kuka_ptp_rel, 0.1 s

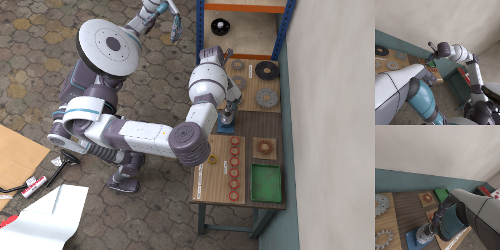R joints 153 19 -102 115 88 -105 138, 641 34 981, 0 1 -100, 68 -74 0, 0, tips 28 44 152, 32 59 152, 8 71 155. L joints 34 54 59 141 141 -87 73, 297 270 1150, -40 -86 -31, -92 35 20, 119, tips 21 14 152, 30 -130 154, 6 -130 154. Torso joints 276. Base. Camera 604 -827 2341, -9 47 -88, 99 14 -2

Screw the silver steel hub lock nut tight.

R: PTP_REL {A1 0.03, A2 0.02, A3 0.02, A4 0.03, A5 -0.27, A6 0.12, A7 -0.53}
R: GRIP(0.8)
R: SET_thumb({thumb_x -0.2, thumb_y -1.3, thumb_z 0.1})
R: SET_index({index_x 0.7, index_y 1.7, index_z 0.0})
R: SET_middle({middle_x -1.0, middle_y 0.8, middle_z 0.1})
